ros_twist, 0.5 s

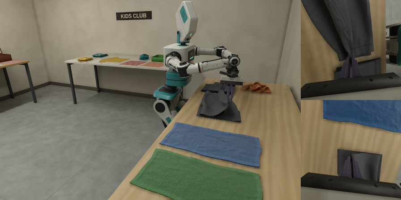R 524 -470 927, 0 -6 -100, -100 0 0, 6. L 431 -31 873, -22 0 -98, -98 -1 22, 9. Base. Camera 614 -1796 1436, -41 84 -36, 90 43 -3

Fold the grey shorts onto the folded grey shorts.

right_twist: {linear: {x: 0.045, y: -0.002, z: -0.092}, angular: {x: 0.07, y: 0.22, z: -0.02}}
right_gripper: {position: 0.000}
left_twist: {linear: {x: 0.020, y: -0.001, z: -0.041}, angular: {x: 0.00, y: 0.22, z: 0.00}}
left_gripper: {position: 0.005}
cmd_vel: {linear: {x: 0.000, y: 0.000}, angular: {z: 0.000}}
